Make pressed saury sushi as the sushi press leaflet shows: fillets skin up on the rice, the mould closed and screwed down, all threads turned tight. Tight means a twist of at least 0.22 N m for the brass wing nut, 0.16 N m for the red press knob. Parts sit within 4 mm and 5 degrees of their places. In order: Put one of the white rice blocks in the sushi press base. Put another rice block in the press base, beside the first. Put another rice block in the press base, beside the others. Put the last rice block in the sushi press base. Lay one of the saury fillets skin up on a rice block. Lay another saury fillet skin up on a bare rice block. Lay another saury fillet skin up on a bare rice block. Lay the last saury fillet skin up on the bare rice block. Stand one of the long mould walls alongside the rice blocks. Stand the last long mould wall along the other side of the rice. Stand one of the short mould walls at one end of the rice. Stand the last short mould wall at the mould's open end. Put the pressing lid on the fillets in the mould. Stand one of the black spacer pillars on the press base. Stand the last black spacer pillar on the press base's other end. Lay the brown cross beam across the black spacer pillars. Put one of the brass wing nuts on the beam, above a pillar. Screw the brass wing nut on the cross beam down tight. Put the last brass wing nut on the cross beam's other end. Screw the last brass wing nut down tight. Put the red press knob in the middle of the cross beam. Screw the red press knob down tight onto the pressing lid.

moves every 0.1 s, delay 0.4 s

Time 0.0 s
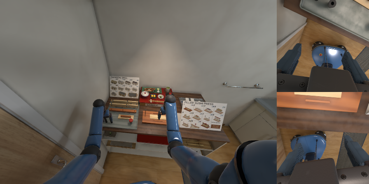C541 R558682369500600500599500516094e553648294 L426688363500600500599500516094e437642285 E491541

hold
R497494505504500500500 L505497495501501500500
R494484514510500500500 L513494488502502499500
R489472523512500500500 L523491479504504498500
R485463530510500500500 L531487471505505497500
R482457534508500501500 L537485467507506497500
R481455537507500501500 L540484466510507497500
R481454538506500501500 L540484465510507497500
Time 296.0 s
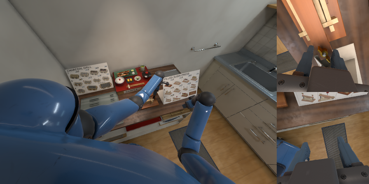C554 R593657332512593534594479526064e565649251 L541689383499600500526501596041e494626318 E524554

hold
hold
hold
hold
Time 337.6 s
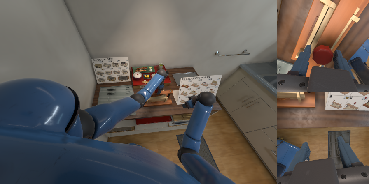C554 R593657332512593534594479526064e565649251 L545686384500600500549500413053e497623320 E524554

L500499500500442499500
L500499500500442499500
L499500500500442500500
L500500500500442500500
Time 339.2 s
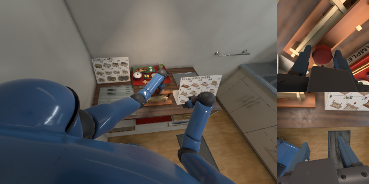C554 R593657332512593534594479526064e565649251 L545686384500600500437500578053e497623320 E524554

L500499500500500500490
hold
hold
hold
hold
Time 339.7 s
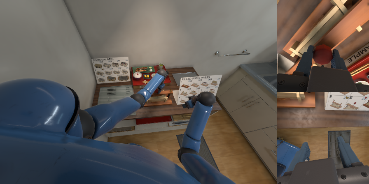C554 R593657332512593534594479526064e565649251 L545686384500600500437500577042e497623320 E524554

hold
hold
L499498500
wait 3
L499498500500525500500
L499498500500550500500
L499498500500558500500
L499498500500558500500
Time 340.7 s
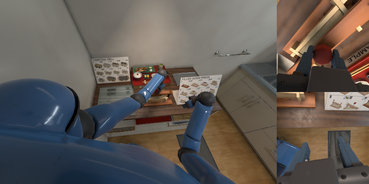C554 R593657332512593534594479526064e564649251 L545686384500600500437500577042e497623319 E524554

L499498500500558500500
L499498501500559500500
L499498501501559500500
L499498501501559500500
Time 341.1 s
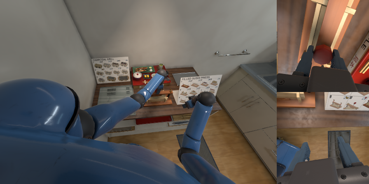C554 R593657332512593534594479526064e564649251 L545686384500600500491500600042e497623319 E524554

L499498501501559500500
L499498501501559500500
L500498501501559500500
L500498501501559500500
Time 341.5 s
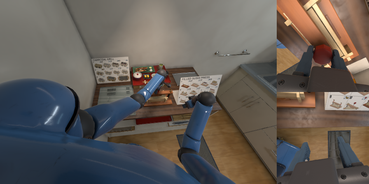C554 R593657332512593534594479526064e565649251 L545686384500600500571500570042e497623320 E524554

L500498501501559500500
L500498501501559500500
L500498501501559500500
L500498501501559500500
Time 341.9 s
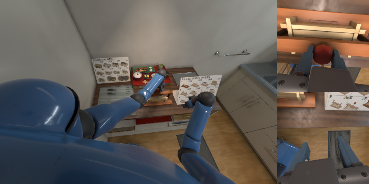C554 R593657332512593534594479526064e565649251 L545686384500600500599500488042e497623320 E524554

L500498501501558500500
L501498501501558500500
L501498501501558500500
L501498500501559500500
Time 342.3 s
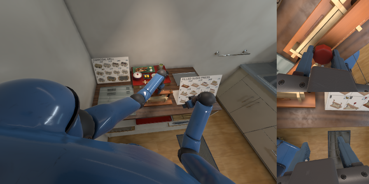C554 R593657332512593534594479526064e565649251 L544686384500600500552500415042e497623319 E524554

L501498500501558500500
L500498500500558499500
L500498500500558499500
L500498500501558500500
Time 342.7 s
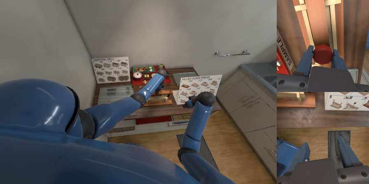C554 R593657332512593534594479526064e565649251 L545686384500600500467500406042e497623320 E524554

L500498500501559500500
L500498500500555499511
L500498500500533499500
L500498500501511500500
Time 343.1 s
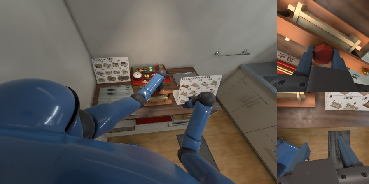C554 R593657332512593534594479526064e565649251 L544686384500600500406500467042e497623320 E524554

L499500499500502500500
hold
hold
hold
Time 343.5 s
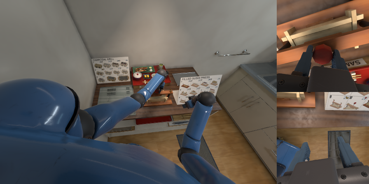C554 R593657332512593534594479526064e565649251 L545686384500600500408500538051e497622320 E524554

hold
hold
L500500499
hold
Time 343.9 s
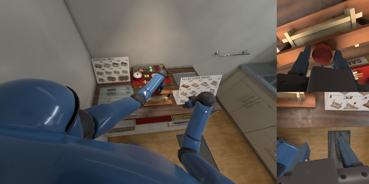C554 R593657332512593534594479526064e565649251 L545686384500600500408500540053e497623320 E524554

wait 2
L500500499500475500500
L500500499500450500500
L500499500500443500500
L500499500500442500500
L500499500500442500500
L499500500500442499500
